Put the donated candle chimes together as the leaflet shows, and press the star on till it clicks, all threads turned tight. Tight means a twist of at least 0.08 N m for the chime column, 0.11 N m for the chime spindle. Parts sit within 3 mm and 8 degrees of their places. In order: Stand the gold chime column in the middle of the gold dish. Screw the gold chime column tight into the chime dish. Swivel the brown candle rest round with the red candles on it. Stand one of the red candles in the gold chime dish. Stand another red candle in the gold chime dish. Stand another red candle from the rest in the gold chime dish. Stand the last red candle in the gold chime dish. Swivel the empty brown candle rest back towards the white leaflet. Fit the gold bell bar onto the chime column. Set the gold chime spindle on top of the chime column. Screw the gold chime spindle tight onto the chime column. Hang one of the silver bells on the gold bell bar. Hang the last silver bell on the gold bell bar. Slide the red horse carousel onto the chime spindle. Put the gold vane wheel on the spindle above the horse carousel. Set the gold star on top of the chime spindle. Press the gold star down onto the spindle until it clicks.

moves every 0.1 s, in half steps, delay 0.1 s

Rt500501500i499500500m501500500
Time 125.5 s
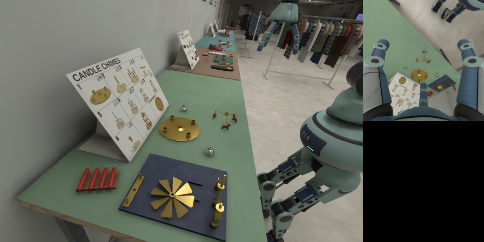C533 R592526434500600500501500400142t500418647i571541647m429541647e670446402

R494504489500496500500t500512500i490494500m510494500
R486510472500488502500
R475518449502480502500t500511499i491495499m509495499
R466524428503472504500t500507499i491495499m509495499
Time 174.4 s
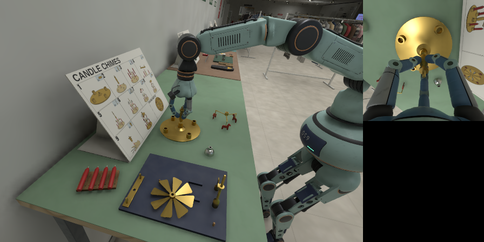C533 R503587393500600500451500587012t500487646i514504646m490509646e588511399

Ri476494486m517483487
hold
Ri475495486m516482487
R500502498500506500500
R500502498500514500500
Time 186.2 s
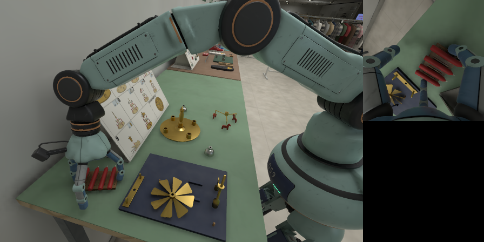C533 R447600317502597475496525597109t500439646i554531646m445533646e524503339

R491502493502526500500
R491502493502528500500m504497501
R491502493502528500500i497500501m504497501
R491502493502528500500m505497501
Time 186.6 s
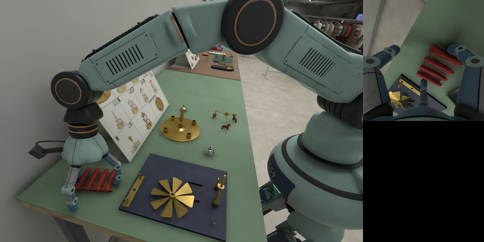C533 R445600315497597477515523596108t500439646i554531646m445532646e525503338

R493500493502528502500m505497501
R493502493500528502500
R491502495500528500500i497500500
R489502495500528500500
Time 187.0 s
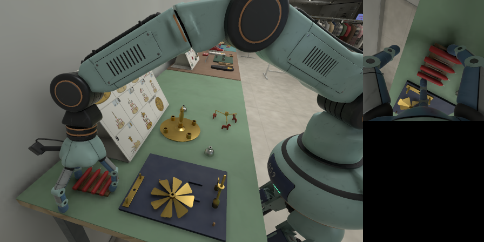C533 R443599314492598479535522591107t500439646i554531647m447531647e525501337

R491504493500526502500m504498500
R491502493500528502500
R491502493498528502500
R491502493498528502500
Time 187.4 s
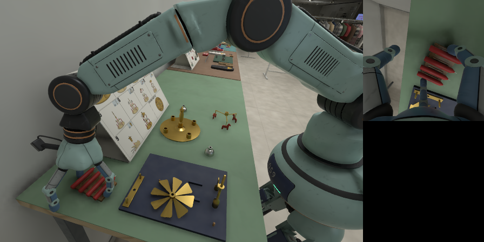C533 R441599313487597481553523582106t500439646i554531646m447530647e526501336

R493502493498528500500
R491502493498528502500
R491502493498526502500m503499500
R491502493498526502500
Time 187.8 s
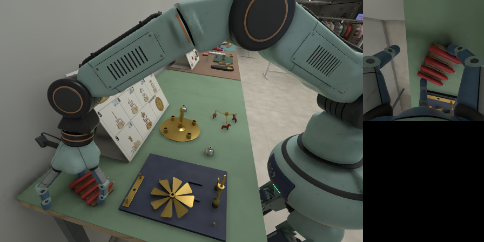C533 R439599312483597483568524569106t500439646i554530646m447530647e526500335

R491504493498528502500
R491504493498526502500i496501501
R493502495498520502500
R495502497498514502500t500494500i501504501m498501501
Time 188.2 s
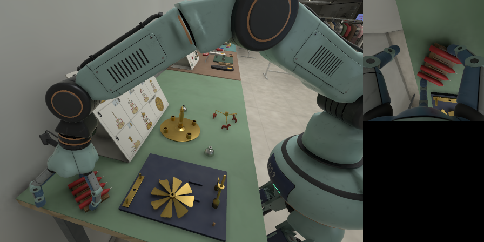C533 R437599311480597486578525557107t500439646i554530647m447531646e526500333

R498502498498508500500t500488500i511510500m488507501
R498502498t500488501i513511500m486508501
Rt500491500i512510499m489506500
Rt500495500i504502499m497502499
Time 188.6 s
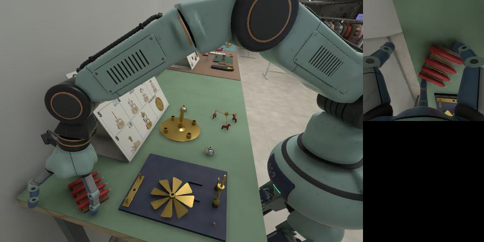C533 R437600311479597486581526553134t500427647i565540647m435538647e526500333

Ri500497500
R500498500t500499500i498496500
R500486500
R500474500t500501500
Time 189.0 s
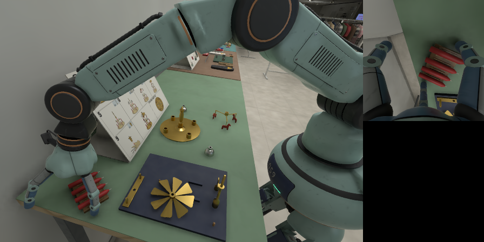C533 R437598310479597486581526553136t500423647i566538647m434538646e527500333

R500472500
R502478500
R500488500
R500494500
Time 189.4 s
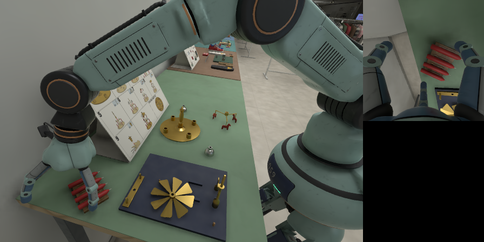C533 R437594310478597486581526553136t500424647i566538647m434538646e528497333

hold
hold
R504504499500488500500
R506506501500478500500
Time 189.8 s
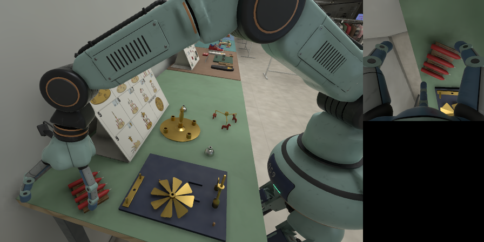C533 R437593310479597485580526553136t500424647i566538647m434538646e528497333

R506510501500474500500
R506516501500476502500
R504524499500486500500
R502526500
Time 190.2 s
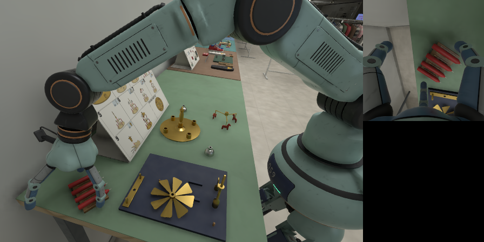C533 R439597310481597482569526567136t500424647i566538647m434538646e527498334

R500518500
hold
hold
R500500500t500505500i495497500m505497500
Rt500511500i490494500m511493500
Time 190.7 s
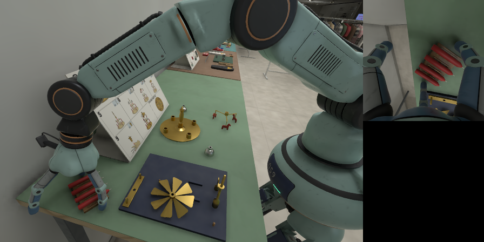C533 R439599310482597482569526567136t500424647i566538647m434538646e526500334

Rt500511500i490494500
Rt500508500i492495500m504497500
Rt500505500i496498500m504497500
Rt500496500i498499500m503498500
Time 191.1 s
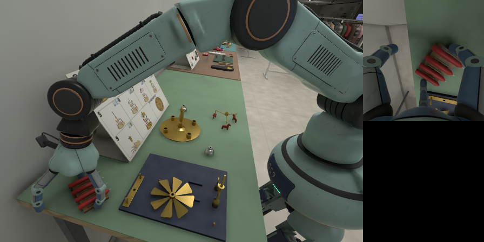C533 R439599310482597482569526567113t500436647i556532647m444532646e526500334

Rt500496501i494497501m508496501
Rt500502501i489494501m511494501
Rt500507500i488493500m512494500
Rt500506500i491495500m510495500
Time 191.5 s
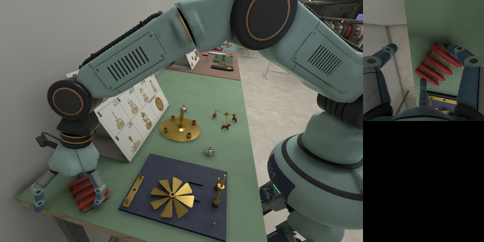C533 R439599310482597482569526567108t500434648i552530647m448529647e526500334

Ri492497500
Rt500499499i503504500m498504500
R500506498t500499499i503505500m497505500
Ri503506500m497505500
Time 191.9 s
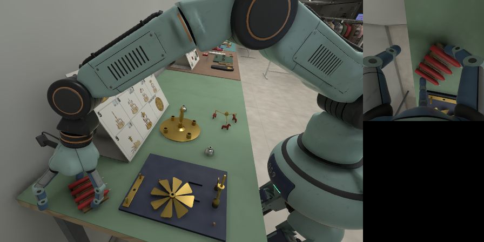C533 R439599311482597482569526567101t500440647i551527647m449527647e526500334

R500504500m498504500
hold
Rm500502500
Ri499502499m501501500
Ri498501499m502500500
hold
R498502500500506500500i497500500m503500500
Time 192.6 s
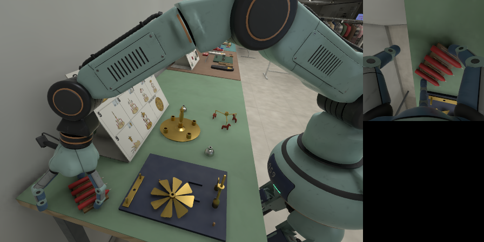C533 R439599310482597482569526567109t500439647i555532646m445532646e526500334

R496502499500512500500
R494502497500518500500i497500501m504499500
R492502497500522502500i497499501
R492502497500524502500i496499501m504498500
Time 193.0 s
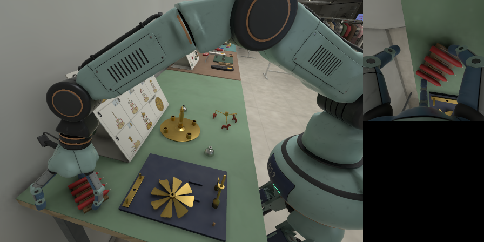C533 R438600310480597484576526560108t500439647i554531646m446533646e526500333

R494502497500524500500m504497501
R494502497500520500500i495500501
R496502499500514500500t500493500i501504501m498501501
Rt500487500i511509501m489506501
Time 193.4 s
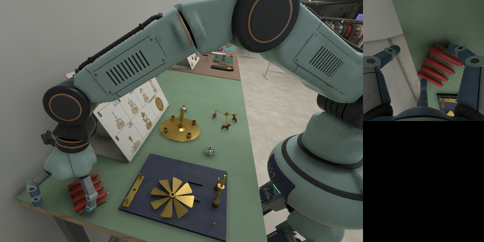C533 R436599310478597488584526548108t500439647i554530646m446532646e526501332

R498500500t500487500i513511500m487507500
Rt500491500i511509499
R500498500i503501500m497502500
Ri499498500
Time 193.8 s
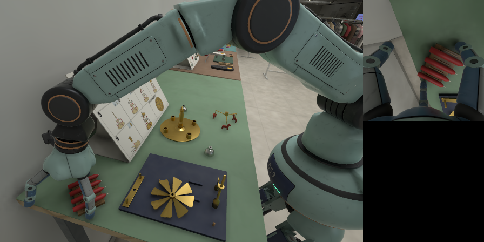C533 R436600310478597488585526546137t500425647i567541647m434538647e526501332

R500498500i498497500m501499500
R500488500
R500476500
R500472500
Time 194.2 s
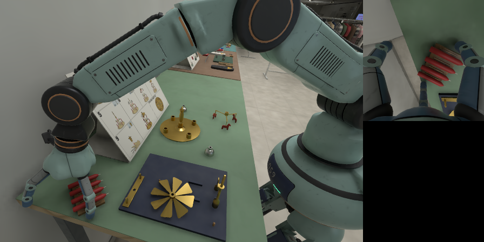C533 R436598310477597488585526546136t500424647i565538647m434538647e527499332

R500476500
R500486500
hold
hold
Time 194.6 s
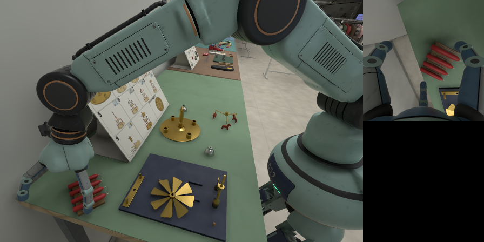C533 R436594310477597488585526546136t500424647i566538647m434538647e528497332

hold
R500496500504488501500t500511500i490494500m510494500
R502490498509474505500
R503486494515460506500t500510500i491494500m510495500
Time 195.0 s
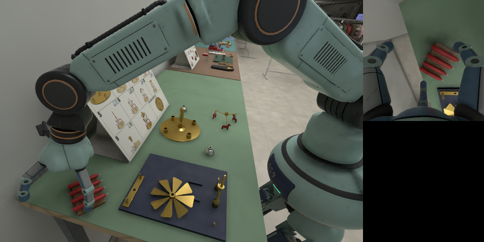C533 R436593310477597488582525552124t500430647i561535647m439535647e528497332

R505484491519448505500t500506500i491494500m510495500
R503484492523436505500t500504500i490494500m510494500
R503484494525428505500t500505500i490494500m510494500
R503488494527424504500t500506500i490494500m510494500
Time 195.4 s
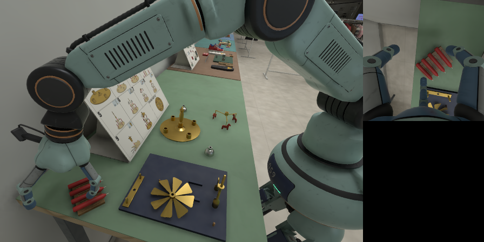C533 R437589308477597494545516588098t500439647i548527647m453527647e529495330

R501490496529426504500t500508500i490494500m510494500
R501492494529424502500t500509500i490494500m510494500
R501492494529426502500t500509500i490494500m510494500
R501494496530424500500t500508500i489494500m511494500
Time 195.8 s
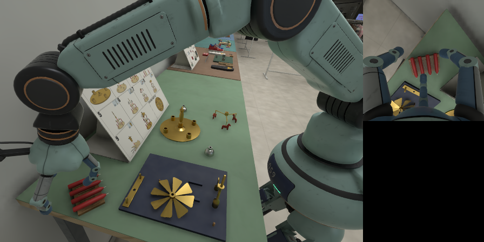C533 R437587307477597500497499600076t500448647i538522647m463521647e530495328

R501494494530424498500t500511500i489494500m511494500
R499494494530426496500t500512500i489494500m511494500
R499494494530424496500t500512500i490494500m510495500
R501496496529426494500t500513500i495497500m505497500
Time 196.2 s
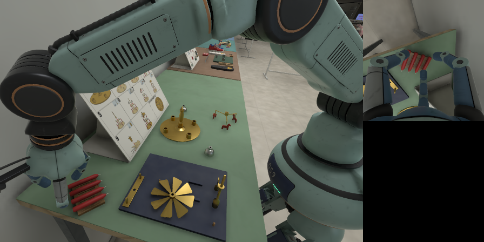C533 R437586306475596509438477575045t500463647i524514647m477514647e530496325

R501494494529426492500t500513500i496498500m504498500
R499494494531426490500t500503499i496498499m504497499
R499494496531426488500t500504498i492495497m508495497
R499494494531428488500t500503499i498499499m502499499
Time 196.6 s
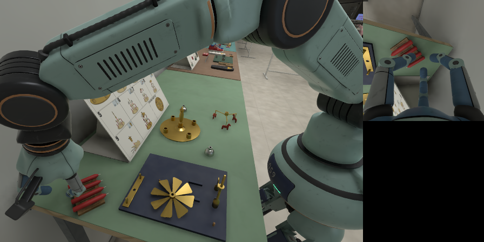C533 R437585306475595517407472524030t500472646i518511646m482510646e530497322

R499494494530428486500t500507499i496498498m504498498
R501496494530428484500t500509498i494497497m506497497
R501496496530426484500t500501501i503502501m496502501
R501496496532428481500
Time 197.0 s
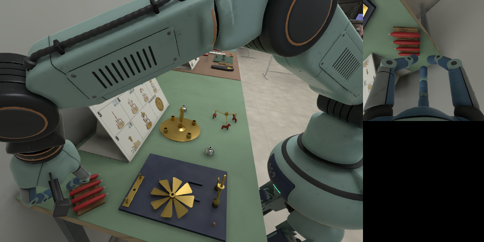C533 R437583305475594524405481474018t500480645i514508644m487508644e530499319

R499496494531430479500
R499502494531430477500
R499508494529432478500
R499520496526440480500
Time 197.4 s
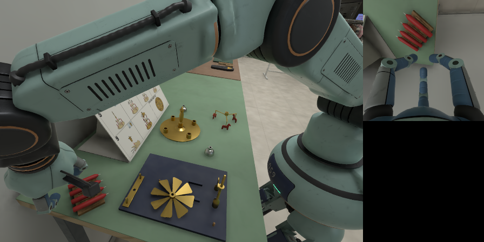C533 R437584304475591532436509423029t500477647i519511646m480511646e530503316

R501530496520454485500
R502538498513474490500
R500536498
R498522500
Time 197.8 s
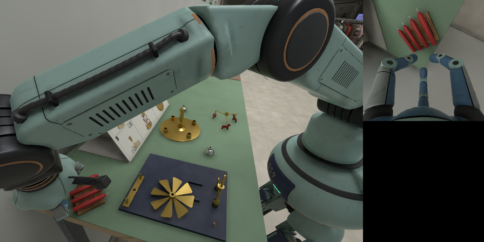C533 R437591303474590535456522413029t500477647i519511646m480511646e529507314

hold
hold
hold
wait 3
R498516500500498500500
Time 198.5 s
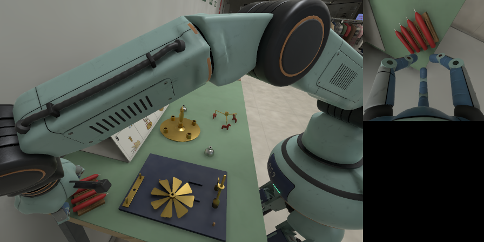C533 R437591303474590535456522413029t500477647i519511646m480511646e528508314

R496530503500496500500
R501530504
R509520507
R516510512
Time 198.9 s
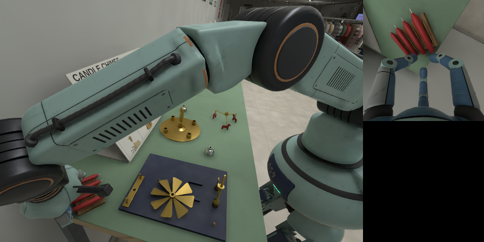C533 R437597304474590535457522412029t500477647i519511646m480511646e528509314

R518502514
R518500514
R518500512
R513498508
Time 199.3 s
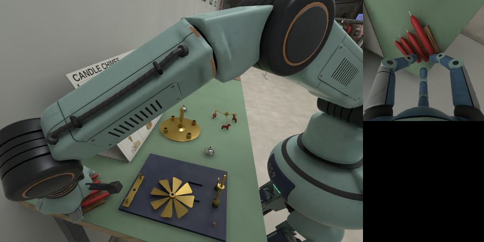C533 R441597307473590535457521412029t500477647i519511646m480511646e529503316

R509496507
R505490503
R502484502t500501500
R502480502498494498500t500504499i496498499m504498499
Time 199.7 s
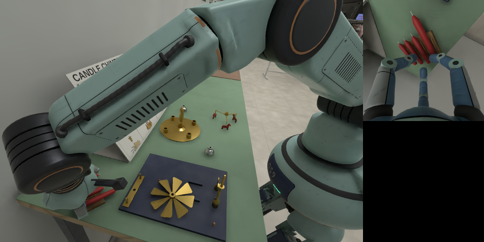C533 R443595308474590535457521412029t500477647i519511646m480511646e530501316

R506478503495486493500t500502500i499499501m502499501
R513486506488474488500t500503499i497498499m503498499
R519498509482462484500t500499501i501500501m500500501
R524502513477454483500t500499500
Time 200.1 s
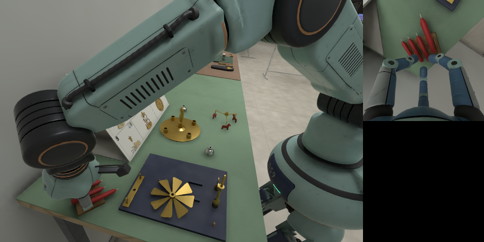C533 R445593308475593525472518406024t500480646i517510646m483510646e532496319

R526502514475448483500
R526502513474446486500
R526502513474446487500
R526502513473448492500
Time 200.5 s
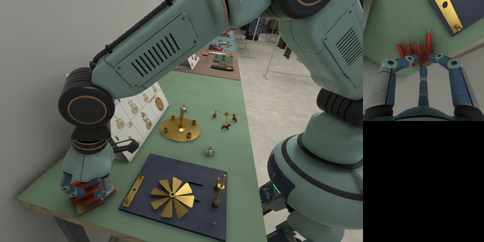C533 R452593311482598496515499401026t500479646i518510647m482510647e534487331

R526502513471446496500
R524504513471450498500
R522504511476456499500
R515502508480466501500
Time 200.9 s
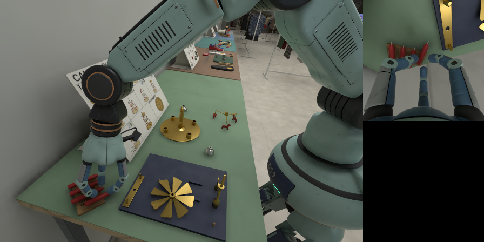C533 R457594312489595472549481415026t500479646i518510647m482510647e534485339

R511502505486476502500
R506502503
R502500502498496500500
hold
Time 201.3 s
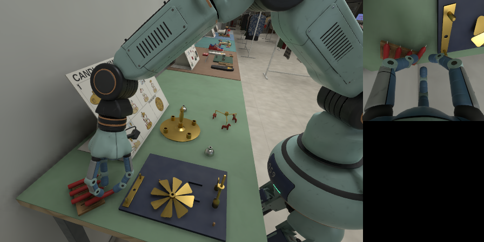C533 R459594313491593465558476422026t500479646i518510647m482510647e534485341

hold
hold
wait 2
R502512502500496500500
R502526502500492500500
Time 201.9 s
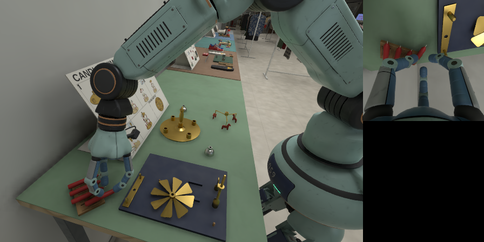C533 R459595313492593465559476423026t500479646i518510647m482510647e533486341

R502530502
R500524500
R500516500
hold
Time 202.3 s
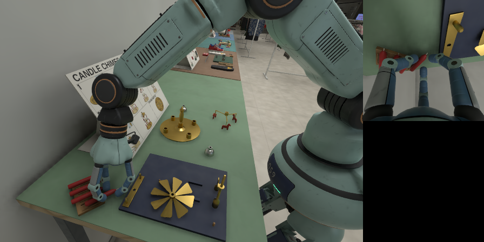C533 R459600313493593465561476424026t500479646i518510647m482510647e532488341

hold
Rt500504501i495497500m505497500
R500502500
Rt500505500i495497500m505497500
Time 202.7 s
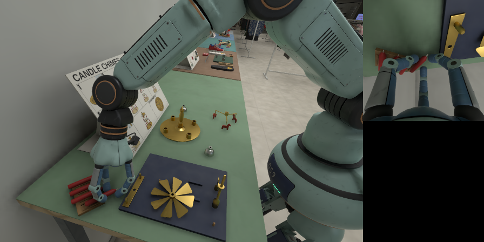C533 R459600313493593465561476424022t500480647i516509647m484509647e531489341

Rt500506500i495497500m505497500
Rt500504499i495497499m505497499
Ri497498498m503498498
Rt500505497i493495496m506496496
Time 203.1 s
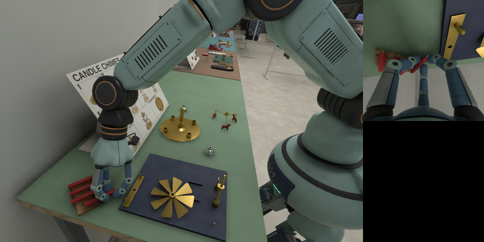C533 R459601313493593465561476424014t500484648i513508648m488507648e531489341

Rt500509495i490493493m509494494
Rt500510495i489493494m509494495
Rm507494496
Ri491492494m504494497
